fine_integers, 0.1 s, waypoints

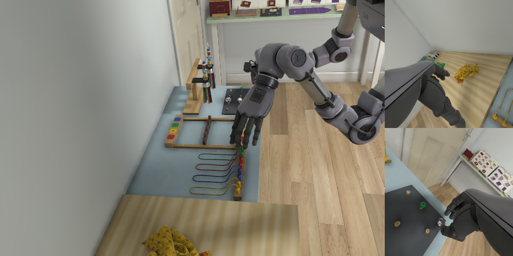R 361 -498 47, 0 -1 -100, -3 -100 1, 24, tips 15 27 124, 22 67 125, 5 66 125, -11 40 66, -27 38 59. L 560 266 330, 9 0 -100, -67 -74 -7, 96, tips 15 12 123, 26 -105 124, 5 -106 125, -16 -106 122, -40 -102 103. Base. Camera 711 1066 934, 0 -82 -58, -99 8 -11
36081,-49767,4740,31281,-419,53,2424,1497,2735,12431,2223,6678,12544,500,6641,12501,-1129,3984,6561,-2710,3785,5926,55974,26606,32962,-28896,11277,-1332,9600,1502,1196,12309,2592,-10541,12444,500,-10617,12530,-1612,-10641,12165,-3972,-10203,10318,0,0,0

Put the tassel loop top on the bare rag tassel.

36958,-49841,2155,31250,-1135,33,2309,1495,2691,12398,2216,6701,12523,500,6641,12493,-1146,3982,6571,-2711,3781,5929,55991,26622,33045,-28896,11285,-1332,9600,1500,1195,12310,2592,-10540,12445,500,-10616,12531,-1612,-10641,12165,-3972,-10203,10318,-16,28,3
